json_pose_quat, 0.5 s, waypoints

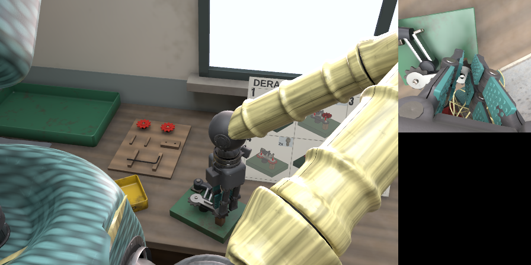R 546 -200 94, 0 0 -100, -77 -64 0, 15. Camera -182 -251 897, 77 12 -62, 15 -99 -1
{"arm": {"position": [0.546, -0.200, 0.094], "rotation": [0.000, -0.905, 0.426, 0.000], "gripper": 0.015}}

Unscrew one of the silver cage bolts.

{"arm": {"position": [0.534, -0.203, 0.095], "rotation": [-0.001, -0.594, 0.804, 0.000]}}
